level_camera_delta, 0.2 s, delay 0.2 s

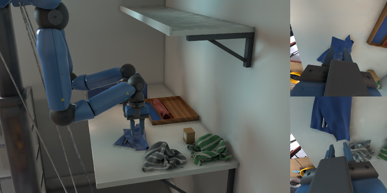R -41 618 1201, 0 100 0, 97 0 22, 30. L -87 618 1401, 0 100 0, 97 0 22, 30. Base. Camera 709, 0 35 94, 100 1 0

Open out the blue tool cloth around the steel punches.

R501513499500500500500 L496513500500500500500 B500500500
